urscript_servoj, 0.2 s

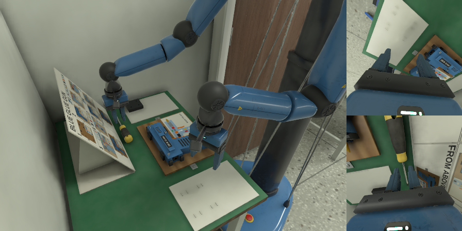R joints 3 33 45 0 -77 81, 609 -242 824, 0 0 -100, 99 11 0, 24. L joints -9 -3 110 0 -108 -141, 411 160 912, 0 0 -100, 50 -87 0, 70. Torso joints 774. Base. Camera 660 542 1432, -28 -73 -62, -93 37 -1
servoj([0.0482, 0.5733, 0.7780, -0.0024, -1.3519, 1.4151]) # right
rq_move(190) # right
servoj([-0.1639, -0.0440, 1.9264, 0.0035, -1.8808, -2.4547]) # left
rq_move(64) # left
set_torso([0.774])
set_base([0.000, 0.000, 0.0000])

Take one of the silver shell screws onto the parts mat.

servoj([0.0487, 0.5286, 0.9794, -0.0023, -1.5092, 1.4143]) # right
rq_move(82) # right
servoj([-0.1637, -0.0432, 1.9251, 0.0035, -1.8804, -2.4549]) # left
set_base([0.000, 0.000, -0.0002])
